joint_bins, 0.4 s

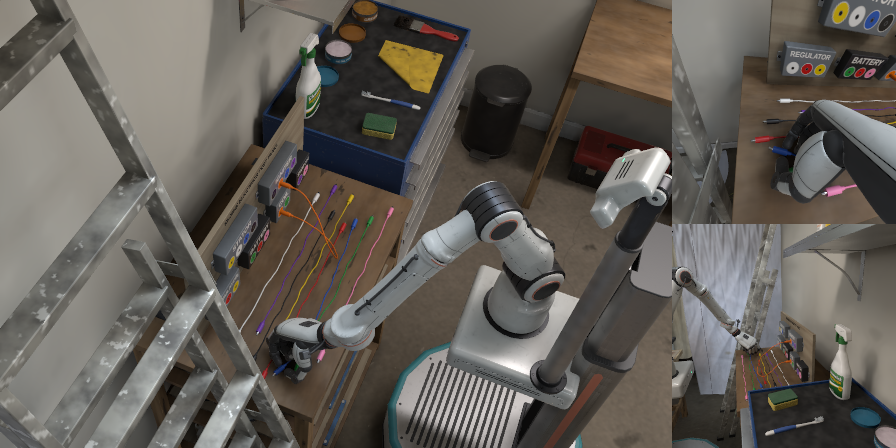R joints -44 25 117 -78 30 136, 550 373 1, 9 37 -92, 87 -48 -11, 7, tips 24 46 154, 25 87 157, 9 62 105, -14 57 94, -31 56 84. Torso joints 517. Base. Camera 177 1174 1737, 20 -58 -79, -92 -38 5

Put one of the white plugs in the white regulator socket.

130 127 118 117 154 129 19 128 127 129 128 131 127 128 128 128 128 128 128 128 128 128 128 128 128 128
